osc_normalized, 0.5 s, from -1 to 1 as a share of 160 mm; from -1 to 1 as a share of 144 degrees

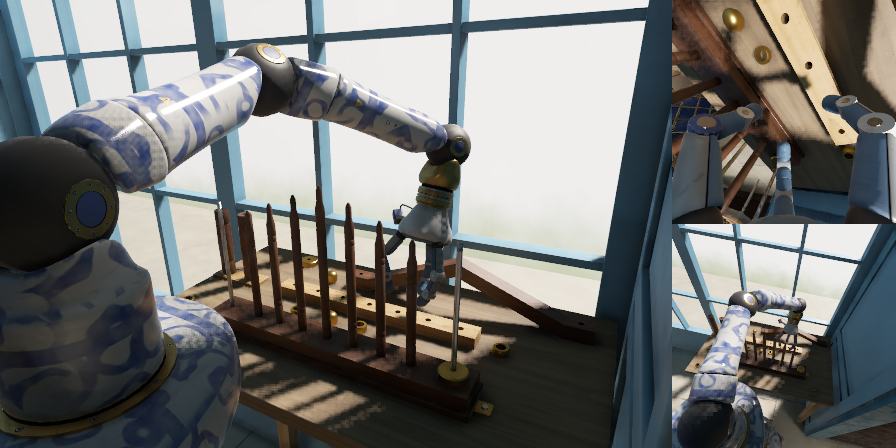R 535 -125 94, -35 11 -93, 41 -88 -25, 69, tips 0 -36 147, 48 28 147, -31 17 147. Base. Camera -115 -401 473, 79 51 -34, 53 -85 -4

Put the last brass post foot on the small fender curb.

[0.373, 0.768, -0.015, 0.031, -0.128, 0.087, 0.03, 0.000, 0.000, 0.000, 0.000, 0.000, 0.000, 0.000, 0.000, 0.000, 0.000, 0.000, 0.000]
